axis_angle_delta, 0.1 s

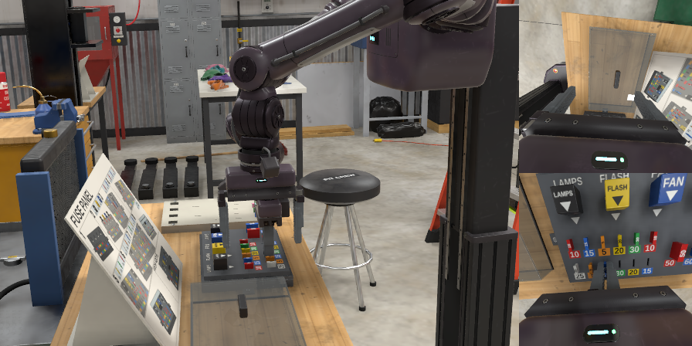R 405 50 29, 0 0 -100, -12 -99 0, 4. L 475 315 163, 0 0 -100, 99 -12 0, 110. Base. Camera 697 1353 565, -20 -94 -26, -98 22 -3

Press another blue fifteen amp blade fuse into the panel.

right position: 0.0 0.1 0.1; rotation: -0.40 0.85 0.34 0.1; gripper: 1.9
left position: 0.0 0.0 0.0
base: 0.0 0.0 0.0
